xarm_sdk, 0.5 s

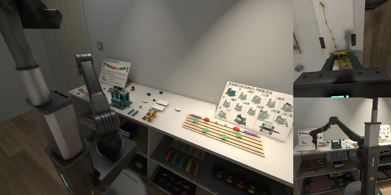R 420 570 45, 0 0 -100, -100 0 0, 45. Base. Camera -310 -474 654, 75 45 -49, 52 -85 1
arm.set_servo_cartesian([419.7, 569.8, 45.3, 180.0, -0.2, -90.1])
arm.set_gripper_position(347)
base.move(0.0, 0.0, 0.0)

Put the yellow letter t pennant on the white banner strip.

arm.set_servo_cartesian([421.1, 575.1, 20.1, 180.0, -0.1, -90.0])
arm.set_gripper_position(270)
base.move(0.0, -0.2, 0.0)
